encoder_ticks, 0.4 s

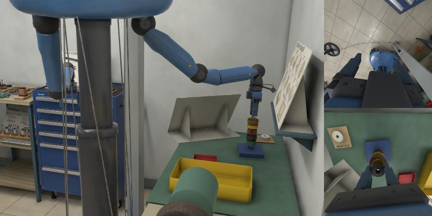R joints 86 43 54 0 -97 -165, 122 -809 1050, 0 0 -100, -98 20 0, 36. L joints -2 15 93 0 -108 2, 523 199 1006, 0 0 -100, 0 -100 0, 94. Torso joints 845. Base. Camera -1531 -89 1568, 95 -13 -28, -13 -99 2
3026,2540,2664,2048,941,175,36,2024,2218,3103,2048,823,2072,94,845,0,0,2048

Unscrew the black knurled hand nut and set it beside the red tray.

3032,2511,2785,2048,838,181,28,2024,2218,3103,2048,823,2072,94,845,0,0,2048
